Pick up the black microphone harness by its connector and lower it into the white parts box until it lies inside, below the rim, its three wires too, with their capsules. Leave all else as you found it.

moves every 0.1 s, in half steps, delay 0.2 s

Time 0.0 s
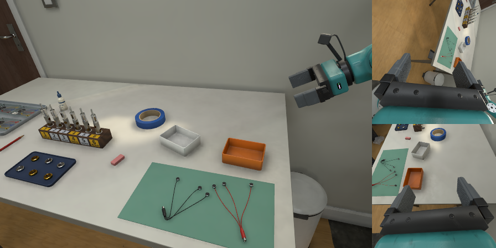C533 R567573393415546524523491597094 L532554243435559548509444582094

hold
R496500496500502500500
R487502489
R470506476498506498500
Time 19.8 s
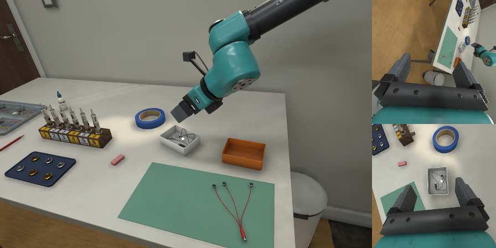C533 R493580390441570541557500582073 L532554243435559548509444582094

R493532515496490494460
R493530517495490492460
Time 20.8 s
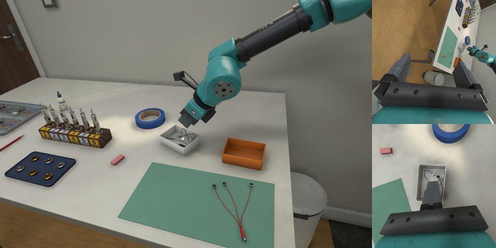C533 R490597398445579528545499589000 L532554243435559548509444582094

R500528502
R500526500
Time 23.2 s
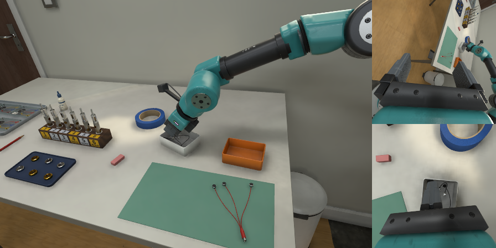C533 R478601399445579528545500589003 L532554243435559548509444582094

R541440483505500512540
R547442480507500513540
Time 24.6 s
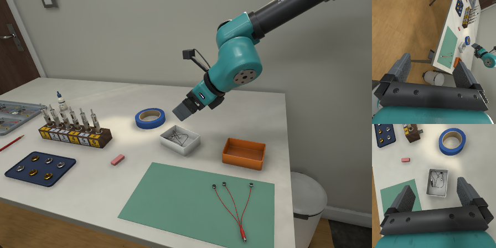C533 R493578392435569532545500589093 L532554243435559548509444582094

R477528514495506492460
R473534516495508488460
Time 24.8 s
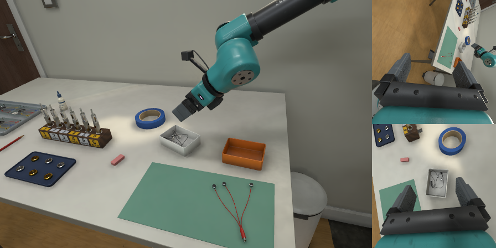C533 R492580393436569533546500589079 L532554243435559548509444582094

R473534516493510489460
R473534516493510489460
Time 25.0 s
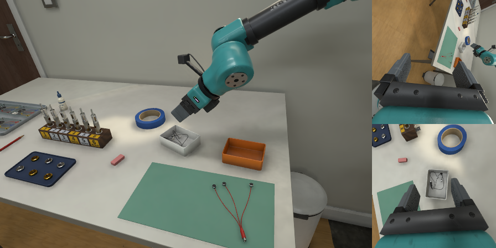C533 R489584395440573533549500587057 L532554243435559548509444582094

R473536516495510490460
R477536514495508490461
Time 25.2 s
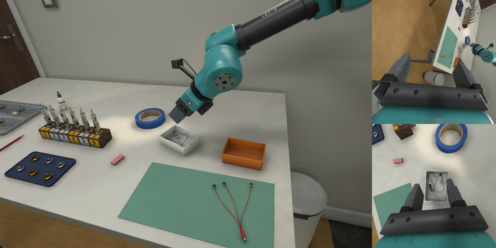C533 R486588397445577533552500585039 L532554243435559548509444582094

R481538512495508492500
R483540509498504496500
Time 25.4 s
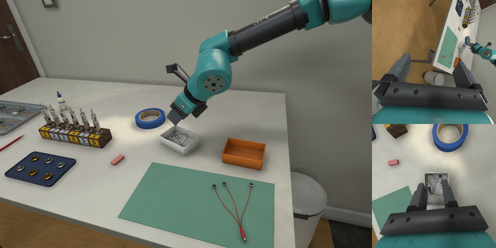C533 R484591398448579534554500584025 L532554243435559548509444582094

R486542505
R492538505500500500500
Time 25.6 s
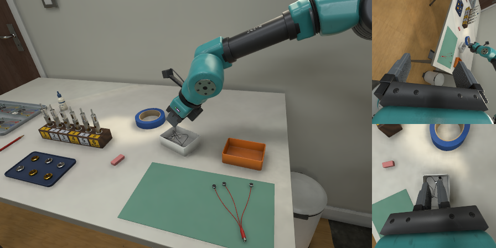C533 R481597399452581533556500583003 L532554243435559548509444582094

R496536502
R500530502
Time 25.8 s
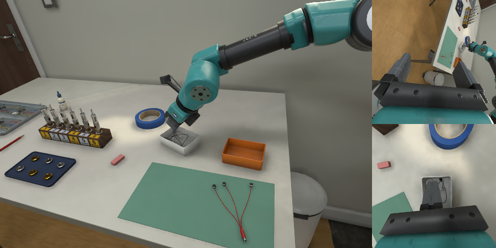C533 R480601400452581533556500583000 L532554243435559548509444582094

R500528500
R500524500
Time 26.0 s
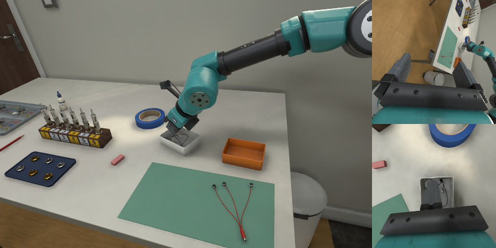C533 R480604400452581533556500583000 L532554243435559548509444582094

R500520500
R500514500
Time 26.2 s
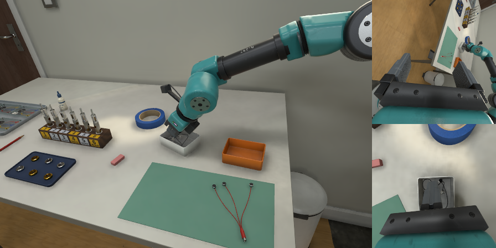C533 R480607400452581533556500583000 L532554243435559548509444582094

R500512500
R500508500
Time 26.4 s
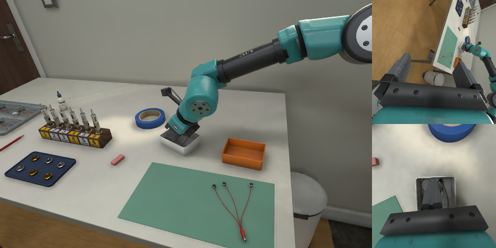C533 R480609400452581533556500583000 L532554243435559548509444582094

hold
hold
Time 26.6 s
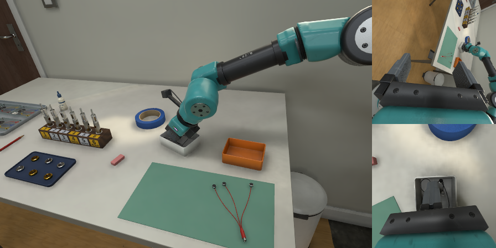C533 R480610400452581533556500583000 L532554243435559548509444582094

hold
hold
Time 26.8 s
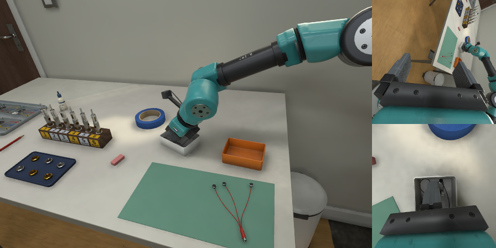C533 R480610400452581533556500583000 L532554243435559548509444582094

hold
hold
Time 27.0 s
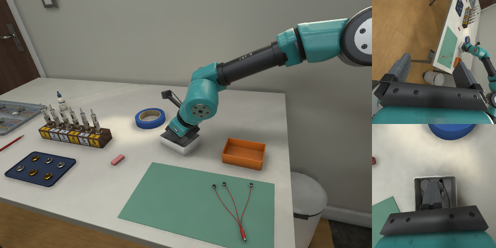C533 R480610400452581533556500583000 L532554243435559548509444582094

hold
hold
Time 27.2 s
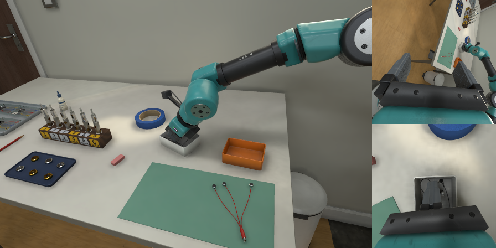C533 R480610400452581533556500583000 L532554243435559548509444582094

R500494500
R500486500
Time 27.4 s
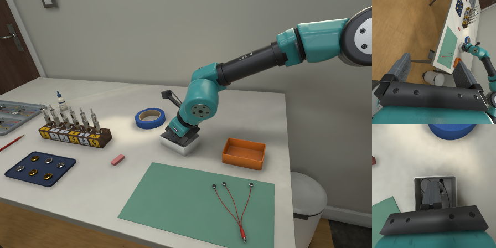C533 R480610400452581533556500583000 L532554243435559548509444582094

R502472498
R504462496500500500520
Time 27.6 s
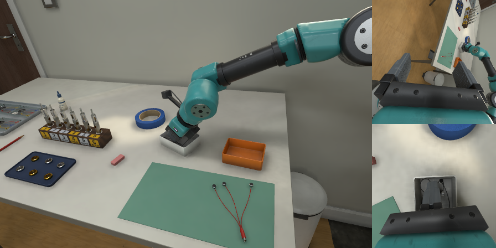C533 R480608400451581533556500583000 L532554243435559548509444582094

R506446496500500502500
R511438493502498504540
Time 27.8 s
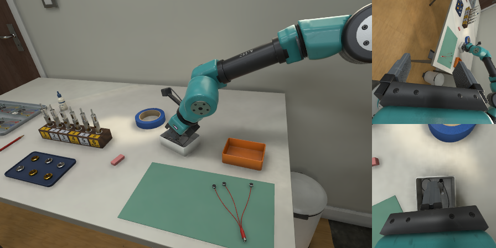C533 R480604399451581533556500583001 L532554243435559548509444582094

R523432488507496507540
R533434481507492513540
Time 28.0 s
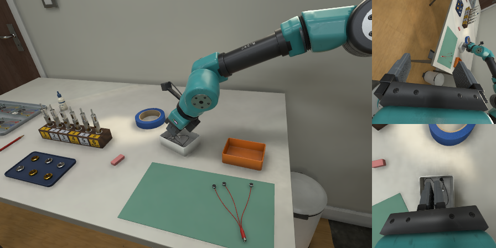C533 R481599399450580533556500583015 L532554243435559548509444582094

R536438477507490515540
R538446477509492513540
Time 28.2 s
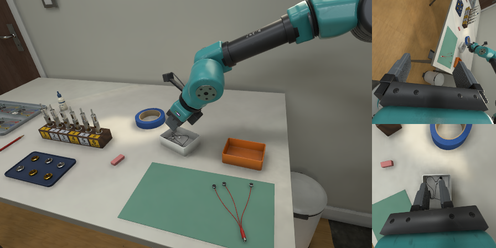C533 R485590397445576535554500584037 L532554243435559548509444582094

R530456480507494509540
R523466486505494508539
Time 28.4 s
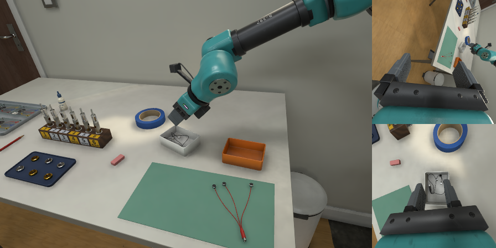C533 R488585395441573535551500586051 L532554243435559548509444582094

R517476491
R510484495
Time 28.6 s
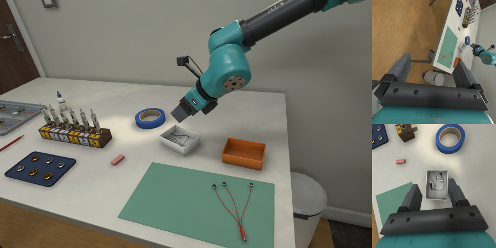C533 R491581393438570535549500587069 L532554243435559548509444582094

R504494498500500500500
hold
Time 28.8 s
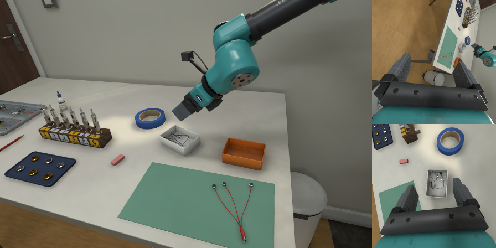C533 R493578392436569535548500588091 L532554243435559548509444582094

hold
hold
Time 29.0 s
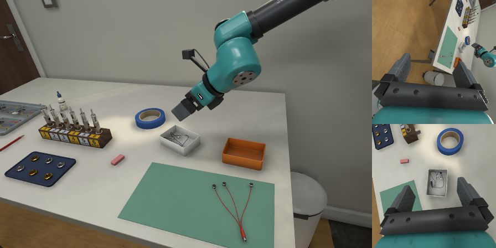C533 R493578392436568535548500588094 L532554243435559548509444582094

hold
hold
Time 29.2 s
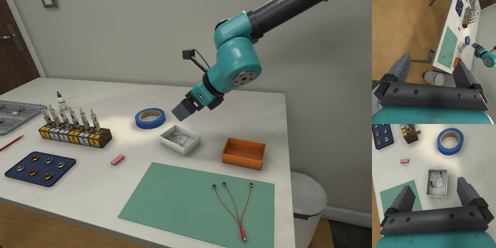C533 R493578392436568535548500588094 L532554243435559548509444582094

hold
hold
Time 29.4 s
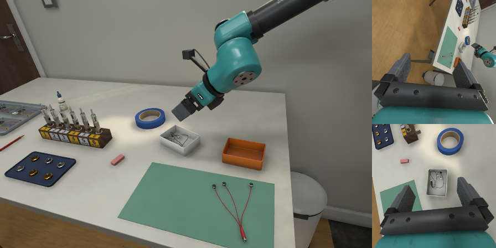C533 R493578392436568535548500588094 L532554243435559548509444582094

hold
hold
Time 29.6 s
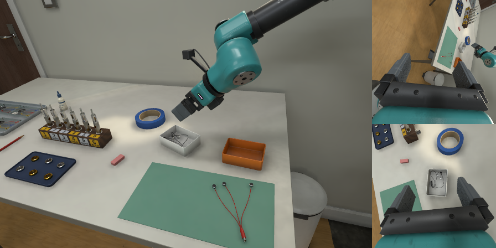C533 R493578392436568535548500588094 L532554243435559548509444582094

hold
hold
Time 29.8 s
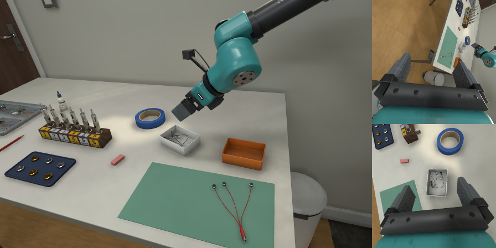C533 R493578392436568535548500588094 L532554243435559548509444582094

hold
hold
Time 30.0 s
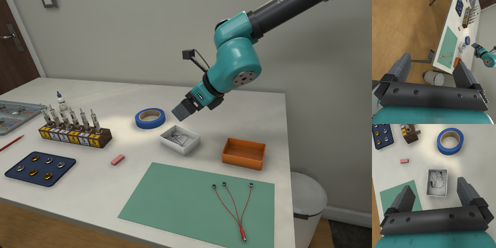C533 R493578392436568535548500588094 L532554243435559548509444582094

hold
hold
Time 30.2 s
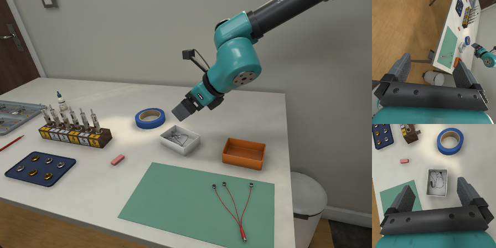C533 R493578392436568535548500588094 L532554243435559548509444582094

hold
hold
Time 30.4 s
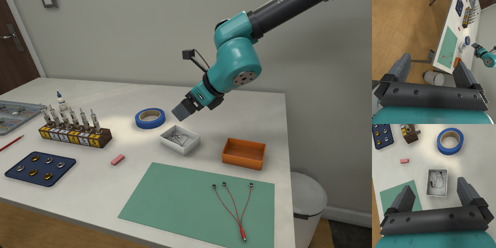C533 R493578392436568535548500588094 L532554243435559548509444582094

hold
hold
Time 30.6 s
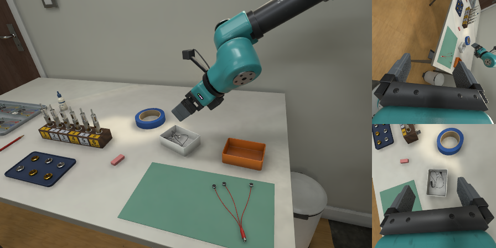C533 R493578392436568535548500588094 L532554243435559548509444582094

hold
hold
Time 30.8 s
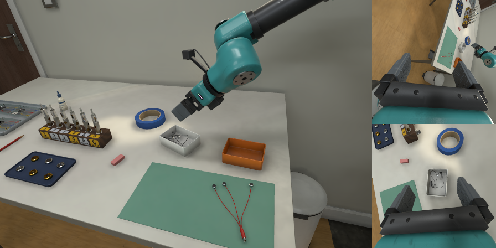C533 R493578392436568535548500588094 L532554243435559548509444582094

hold
hold
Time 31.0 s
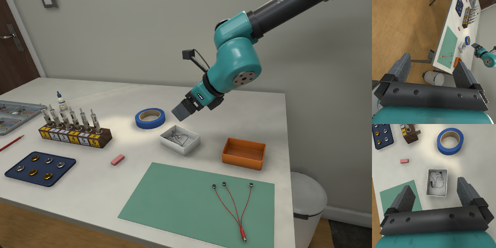C533 R493578392436568535548500588094 L532554243435559548509444582094

hold
hold
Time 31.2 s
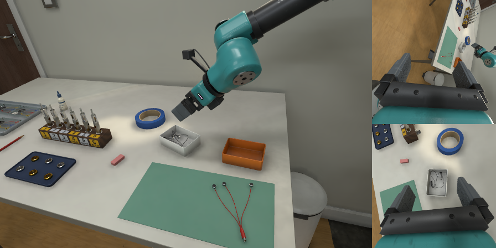C533 R493578392436568535548500588094 L532554243435559548509444582094

hold
hold
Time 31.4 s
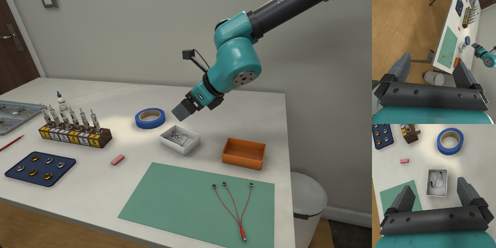C533 R493578392436568535548500588094 L532554243435559548509444582094

hold
hold
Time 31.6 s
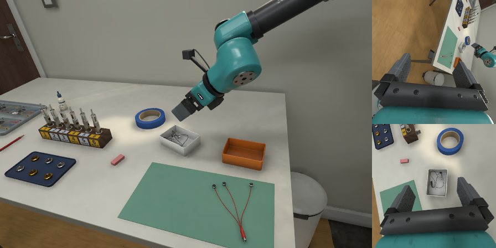C533 R493578392436568535548500588094 L532554243435559548509444582094

hold
hold
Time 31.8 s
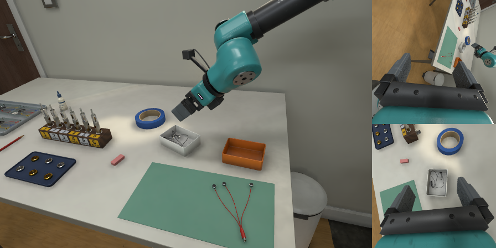C533 R493578392436568535548500588094 L532554243435559548509444582094

hold
hold
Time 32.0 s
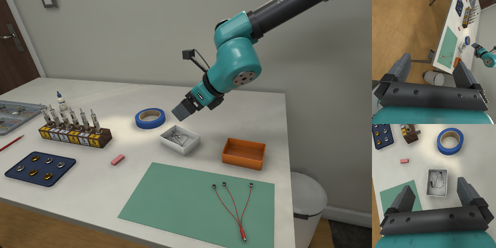C533 R493578392436568535548500588094 L532554243435559548509444582094

done
